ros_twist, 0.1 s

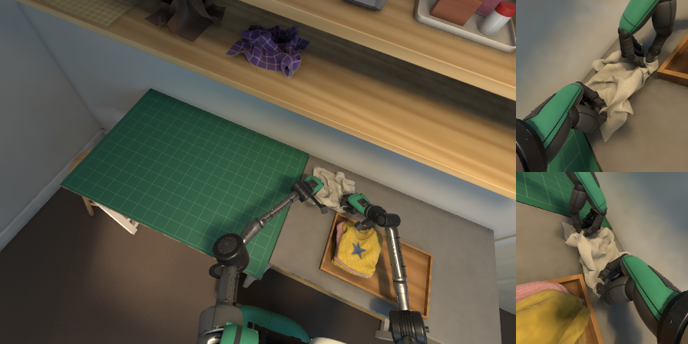R 679 -115 13, 9 7 -99, 77 62 11, 0, tips 16 46 121, 21 61 125, 4 61 124, -13 58 122, -27 59 109. L 699 39 13, 10 -7 -99, -86 49 -12, 0, tips 15 -46 121, 21 -59 125, 4 -59 124, -13 -54 121, -27 -55 109. Base. Camera 162 253 1007, 49 4 -87, 28 -95 12

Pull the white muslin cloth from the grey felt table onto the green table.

right_twist: {linear: {x: 0.002, y: -0.003, z: 0.057}, angular: {x: 0.00, y: 0.00, z: 0.00}}
right_gripper: {position: 0.000}
right_thumb: {thumb_x: -0.001, thumb_y: 0.010, thumb_z: -0.005}
right_index: {index_x: 0.000, index_y: 0.000, index_z: 0.000}
right_middle: {middle_x: 0.000, middle_y: 0.000, middle_z: 0.000}
right_ring: {ring_x: 0.000, ring_y: 0.000, ring_z: 0.000}
right_little: {little_x: 0.000, little_y: 0.000, little_z: 0.000}
left_twist: {linear: {x: 0.002, y: 0.003, z: 0.057}, angular: {x: -0.01, y: -0.02, z: 0.04}}
left_gripper: {position: 0.000}
left_thumb: {thumb_x: 0.000, thumb_y: 0.000, thumb_z: 0.000}
left_index: {index_x: 0.000, index_y: 0.000, index_z: 0.000}
left_middle: {middle_x: 0.000, middle_y: 0.000, middle_z: 0.000}
left_ring: {ring_x: -0.001, ring_y: 0.010, ring_z: 0.001}
left_little: {little_x: 0.000, little_y: 0.000, little_z: 0.000}
cmd_vel: {linear: {x: 0.000, y: 0.000}, angular: {z: 0.00}}
